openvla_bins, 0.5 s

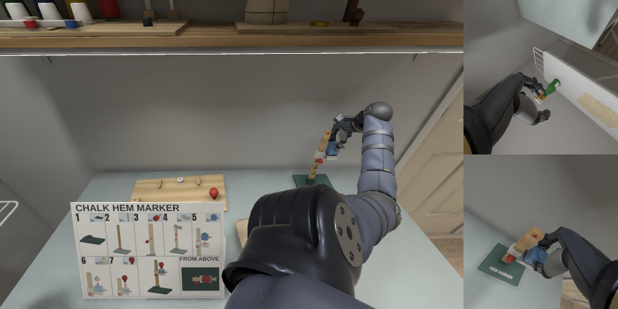R 418 -38 797, -2 77 63, -3 -63 77, 24, tips 15 27 124, 23 66 125, 7 66 125, -10 42 56, -22 42 51. L -575 202 272, -85 53 -6, 21 21 -95, 38, tips 15 -20 125, 24 -73 125, 6 -73 125, -10 -40 66, -22 -39 59. Base. Head -63 39. Camera 1456, 0 -78 -63

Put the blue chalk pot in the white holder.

128 133 132 128 125 132 24 128 128 128 128 128 128 128 128 128 128 128 128 128 128 128 128 128 128 128 128 128 103 128 128 128 128 128 128 128 128 128 128 128 128 128 128 128 128 128 128 128 128
